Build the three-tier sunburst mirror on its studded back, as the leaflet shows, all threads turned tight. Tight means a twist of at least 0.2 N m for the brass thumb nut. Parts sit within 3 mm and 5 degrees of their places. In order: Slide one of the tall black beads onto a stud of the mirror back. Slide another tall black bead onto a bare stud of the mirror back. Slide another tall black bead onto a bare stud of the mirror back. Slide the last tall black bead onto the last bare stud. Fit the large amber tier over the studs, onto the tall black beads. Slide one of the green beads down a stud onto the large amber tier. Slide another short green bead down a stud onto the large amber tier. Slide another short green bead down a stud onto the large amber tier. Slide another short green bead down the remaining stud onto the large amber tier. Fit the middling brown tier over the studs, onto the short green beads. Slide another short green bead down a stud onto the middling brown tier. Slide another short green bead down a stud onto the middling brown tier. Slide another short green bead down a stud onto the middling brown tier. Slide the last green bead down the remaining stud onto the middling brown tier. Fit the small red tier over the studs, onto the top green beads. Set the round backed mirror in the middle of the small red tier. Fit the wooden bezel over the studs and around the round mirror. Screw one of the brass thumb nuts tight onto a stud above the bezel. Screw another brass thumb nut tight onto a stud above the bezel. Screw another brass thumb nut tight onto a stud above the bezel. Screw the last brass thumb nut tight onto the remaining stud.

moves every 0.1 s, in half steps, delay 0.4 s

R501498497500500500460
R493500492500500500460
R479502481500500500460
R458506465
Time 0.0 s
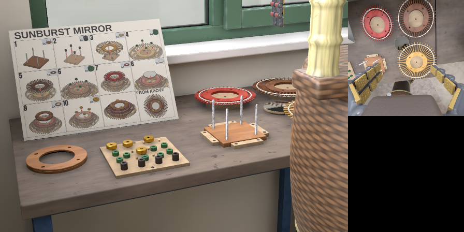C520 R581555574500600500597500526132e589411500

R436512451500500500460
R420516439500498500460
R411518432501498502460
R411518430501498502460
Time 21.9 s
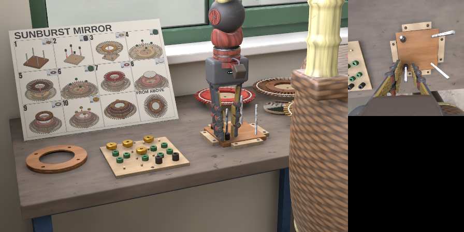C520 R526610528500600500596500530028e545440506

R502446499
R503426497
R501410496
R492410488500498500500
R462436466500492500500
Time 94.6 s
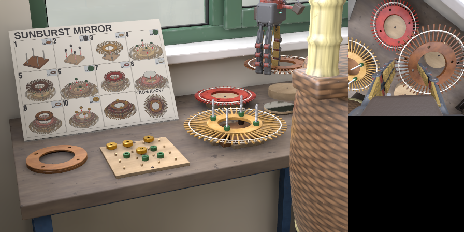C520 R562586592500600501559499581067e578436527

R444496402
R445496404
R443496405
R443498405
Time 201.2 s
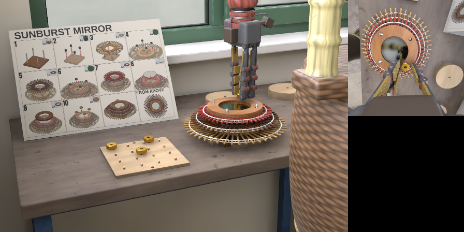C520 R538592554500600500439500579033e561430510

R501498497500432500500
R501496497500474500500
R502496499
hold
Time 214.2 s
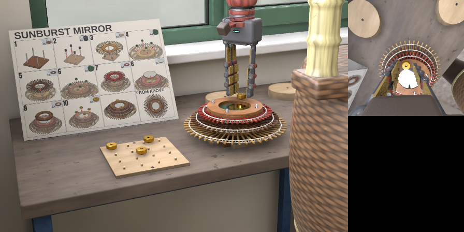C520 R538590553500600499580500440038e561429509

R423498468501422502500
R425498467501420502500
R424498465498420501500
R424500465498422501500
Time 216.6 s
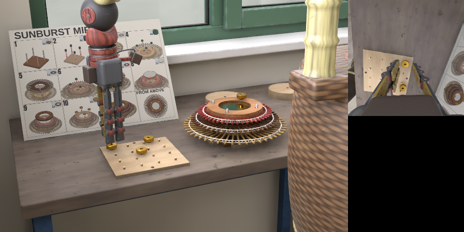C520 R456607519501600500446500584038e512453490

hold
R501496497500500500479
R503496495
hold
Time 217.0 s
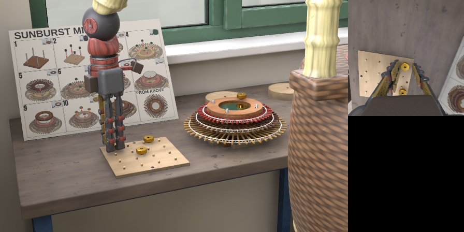C520 R456611519500600500447500585038e511455491

hold
hold
hold
hold
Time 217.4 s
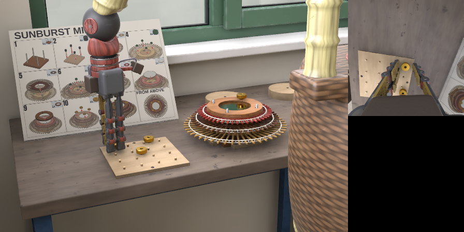C520 R456611519500600500447500585038e511456491

hold
hold
R504496499501500502493
R504496499501500502504
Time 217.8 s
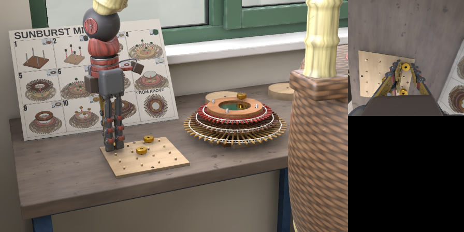C520 R456611519500600500447500585025e511455491

R504494499500500500500
R502484499
R502468499
R502446499500496500500
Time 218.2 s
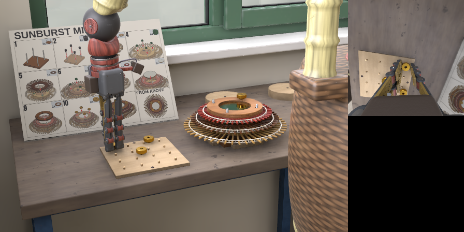C520 R456611519500600501447499585023e511455491

R506426498500492500500
R515408500500478500500
R534402502499464498500
R561416506499450498500
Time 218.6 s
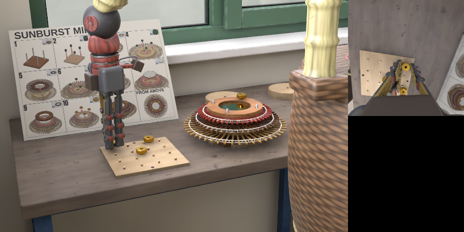C520 R457608519500600501447499585023e512453490

R587438508499442498500
R604466511499438498500
R609486514499438498500
R611498513499438498500
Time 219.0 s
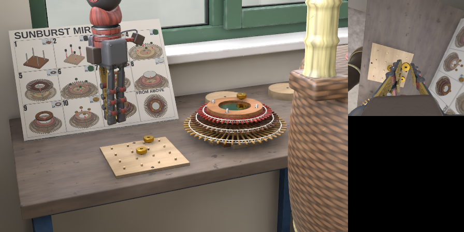C520 R459592519499600501435499576023e520440487

R612498511499438498500
R612496511501436497500
R614496510501438497500
R613498513502440499500
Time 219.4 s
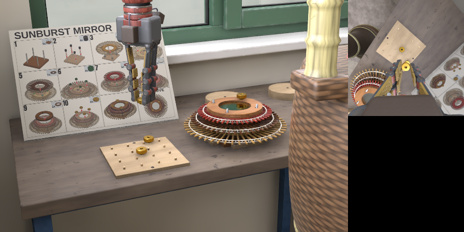C520 R479583522499600500409499542023e532429488

R611498513500442500500
R606502511499454498500
R593508508501468497500
R563520505501484497500
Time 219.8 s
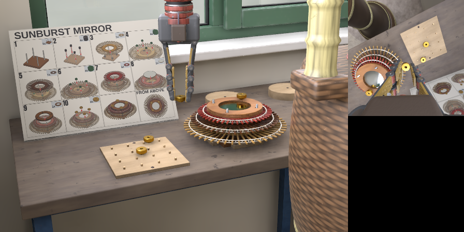C520 R502584525499600500400499498023e544424490

R528526504
R508520499
R502506499
hold
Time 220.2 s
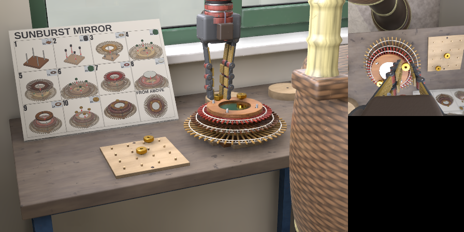C520 R521584527499600499405499468023e554421493

hold
hold
hold
R502498499
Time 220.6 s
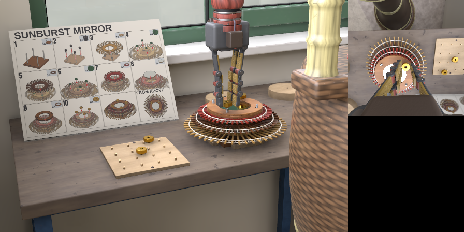C520 R526589528500600500407500463023e554424495

R501500497
R503504497
R503506497
R502506499
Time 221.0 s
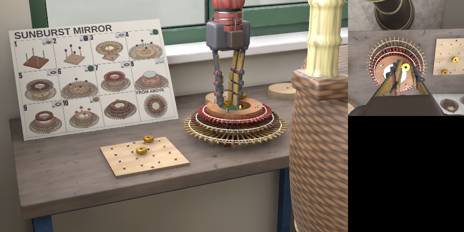C520 R527589528500600500407500463023e554423495

R502504499
R502504499
R502504499
R502496499
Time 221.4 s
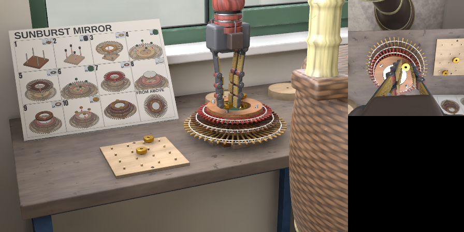C520 R527590527500600500407500463023e554424496

hold
hold
hold
hold
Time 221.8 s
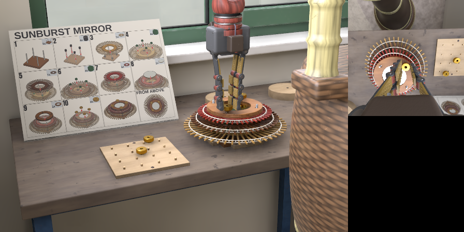C520 R527591528500600500407500463023e553425497

hold
R502496499500516500500
R502498499500538500500
R502498499500568500500
R502498499500594500500
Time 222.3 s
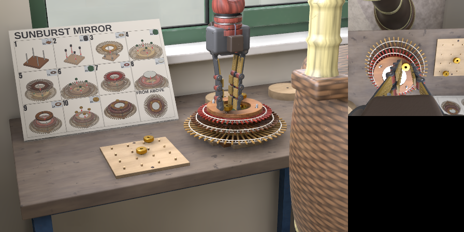C520 R527591528500600500407500463023e553425497

R502498499500608500500
R502498499500610500500
R504498499500610500500
R504498499500610500500
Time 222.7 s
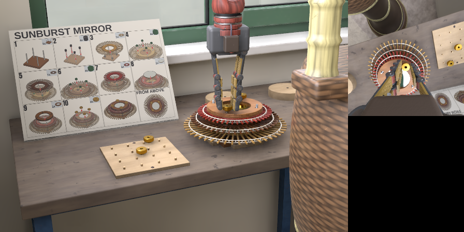C520 R527591528500600500401500489023e553425497

R504498499500612500500
R503498497500612500500
R501498497501610502500
R501498497501610502500
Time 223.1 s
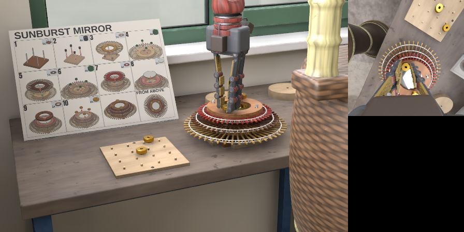C520 R527591528500600500428500569023e553425497

R501498497498612501500
R501498497498612501500
R501498497498610501500
R501498497501610502500
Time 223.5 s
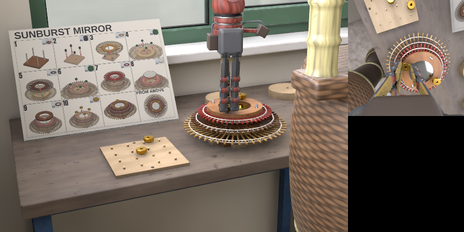C520 R527591528500600501498499600023e553425497

R501498497501612502500
R501498497499612503500
R502498499498610501500
R502498499498610501500
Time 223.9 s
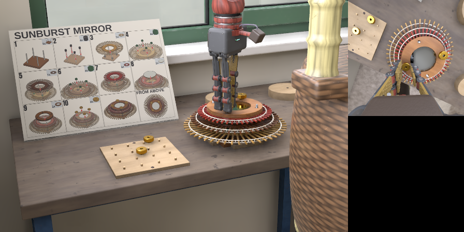C520 R527591528500600500570500571023e553425497

R502498499501610502500
R502498499501612502500
R502498499500612500500
R502498499500610500500
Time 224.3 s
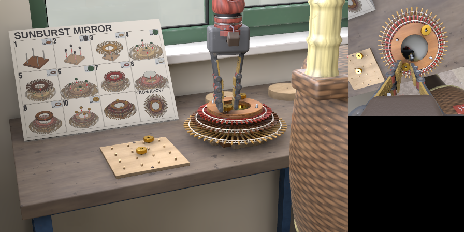C520 R527591528500600500600500500023e553425497

R502498499500610500500
R502498499501610502500
R502498499501610502500
R502498499500610500500
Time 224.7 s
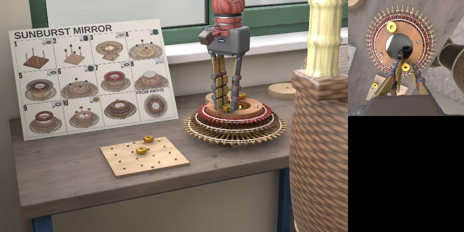C520 R527591527500600500569500428023e553425497

R502498499500612500500
R502498499500604500500
R502498499500566500500
R502498499500526500500
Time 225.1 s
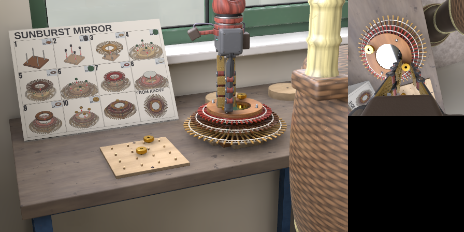C520 R527591527499600500498500400023e553425497

hold
hold
R504498499500498500510
R504498499500490500500
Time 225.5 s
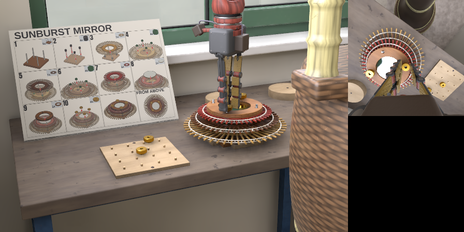C520 R527591528500600500443500418023e553425497

R504498499500452500500
R504498499500412500500
R502498499500390500500
R501496497500386500500
R501496497500386500500
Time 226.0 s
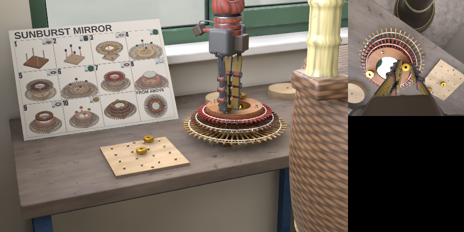C520 R527591528500600500444500417023e553425497

R504496499501386502500
R504496499501386502500
R504496499502386499500
R502498499502386499500
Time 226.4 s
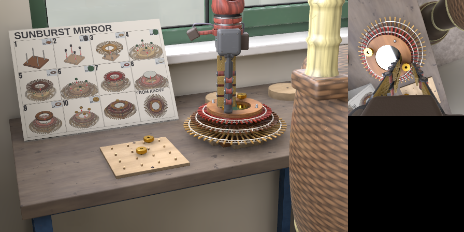C520 R527592528500600500511500401033e553425497

R502498499500386500500
R502496499500386500500
R502496499500386500500
R501496497500386500500
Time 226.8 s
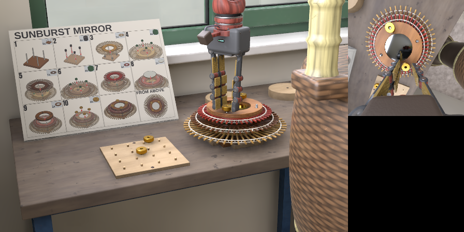C520 R527591528500600500580500440033e553425497

R501498497500386500500
R502496499502386499500
R502496499502386499500
R502496499500386500500
